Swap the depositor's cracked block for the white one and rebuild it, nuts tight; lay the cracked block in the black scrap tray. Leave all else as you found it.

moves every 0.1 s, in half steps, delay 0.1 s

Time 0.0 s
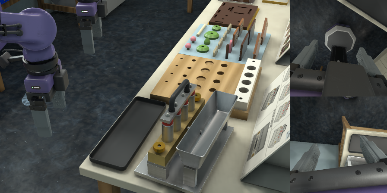C535 R448636427500600500512500599094e386551378 L462629506500600500489500401094e431551581

hold
R500494500 L500494500
R500480500e500482500 L500480500e500482500
R500460500e500464500 L500460500e500464500
R500446500e500448500 L500446500e500448500
R499444502e500444500 L499444502e500444500
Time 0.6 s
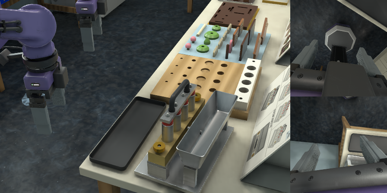C535 R448631426500600500512500599094e386546378 L462625506500600500489500401094e431547581

R499452502e503446500 L500452500e501446498
R500468500e503462500 L500468500e501462498
hold
hold
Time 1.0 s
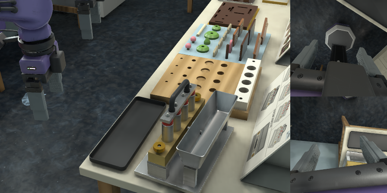C535 R448624427500600500512500599094e387539378 L462618506500600500489500401094e431539581

hold
hold
hold
B502500499
B511500495
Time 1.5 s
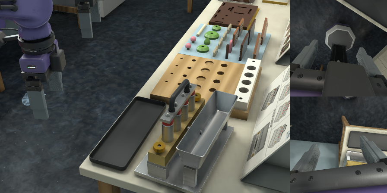C535 R448624427500600500512500599094e387539377 L462617506500600500489500401094e431540581

B527500489
B543499482
B554499477
B558499475
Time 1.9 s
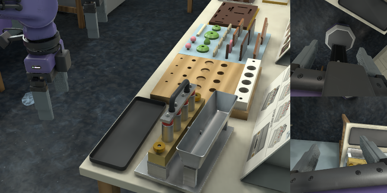C535 R456623422501600500515500599094e396539374 L473617502501600500486500401094e449540576

B556499478
R494498501 B546499480
B531500487
B514500493
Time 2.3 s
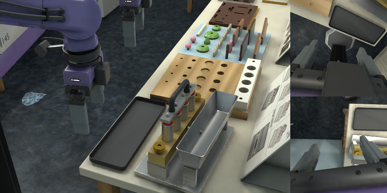C535 R474624413499600500521500598094e408539370 L496618491500600500480500402094e472540568

B503500489
B499500474
B500500455
R499502494 L501500496 B501500440
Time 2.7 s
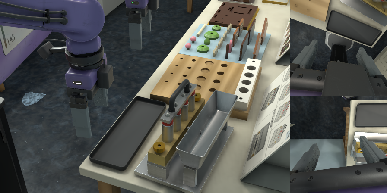C535 R470623410500600499526501597094e401539369 L496617487500600500475500403094e478540563

L505502491 B502500430
B502500426
R497498500 B501500428
B501500435
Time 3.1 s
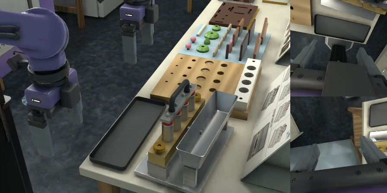C535 R455624394500600500543500590094e378539369 L495618465500600500457500410094e491540544

B501500447
L500500503 B501500462
B500500481
R504500501 L503500502
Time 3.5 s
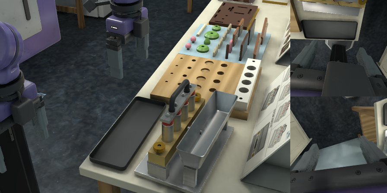C535 R441624387500600500555500583094e364539371 L490617451500600500445500416094e497540531

L501500506
R502498504 L501498506
hold
hold
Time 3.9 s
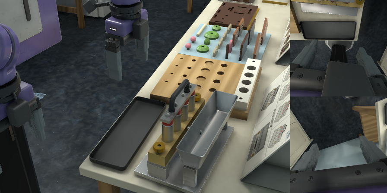C535 R442624387500600500555500583094e365539371 L491617452500600500445500416094e497540532

hold
R513502503500524500460e513510490 L508500499500466500460
R528502509500550500460e530510488 L516502499500430500460
R549504515500584500460e553502493 L523502500500394500460
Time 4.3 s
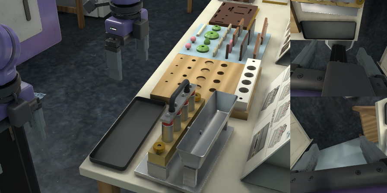C535 R442624387500600500560500580073e366540370 L491617451500600500453500412070e497539532

R562506518500604500479e569490506 L524504498500382500481
R571508520500618500500e577484515 L527504498500376500500
R572510521501622498500e579484519 L527504498500376500500
R571510522501624498500 L527502498498374499500
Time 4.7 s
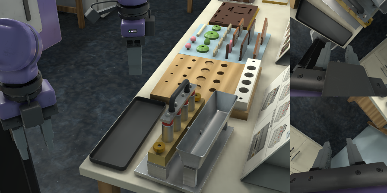C535 R453625390499600500595501532037e379538372 L495618451500600500519500402036e496539531

R570510521500624497500 L524502498498374499500
R571510520500624497500 L524504498498374499500
R572510521498624499500 L527504498500374500500
R572510521501626498500e574496535 L527506498500374500500e492492491
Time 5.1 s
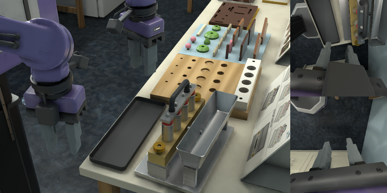C535 R464627394499600500592500461037e392537376 L500619451500600500580500440036e496538531

R572512521501626498500 L527504498500374500500
R571512520501626498500 L526504500500374500500
R571514520498624499500 L524504498500374500500
R570516521498624499500e570506544 L524504498500374500500
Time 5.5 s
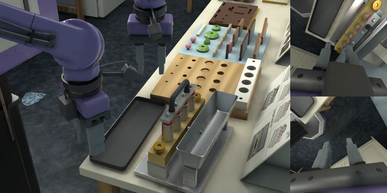C535 R476629397499600500542501409037e404537383 L504619451500600500599500510036e495537529

R569520518498618499500e566510546 L525504497501374498500
R559522515500584497500 L527506498501374498500
R543522510 L527506498501374498500e488490486
R524514506501514498500 L524506498498374499500e488488486
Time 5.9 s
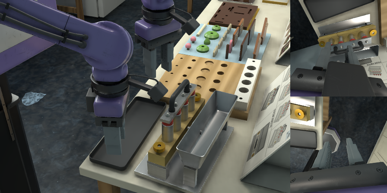C535 R488632401499600500481500402037e414540389 L509620450500600501566500575036e493536527

R510508503 L524504498498376499500
L524506498500376500500
L524506498500374500500
L524508498500374500500
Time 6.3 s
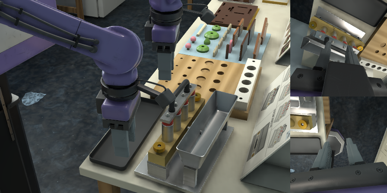C535 R490634401500600501478500402037e416541389 L513621450500600500499500600036e492534524

L524510498500374500500e486490476
L524510498501374498500
L524510498501380498500
L521514499500408500500
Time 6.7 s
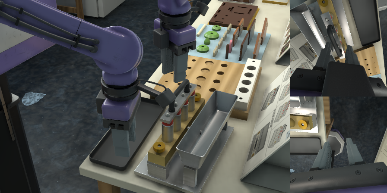C535 R490634401500600500478500402037e416541389 L517623450500600500432500573036e489533520

L518518499500444500500
L513516500500476500500
hold
hold
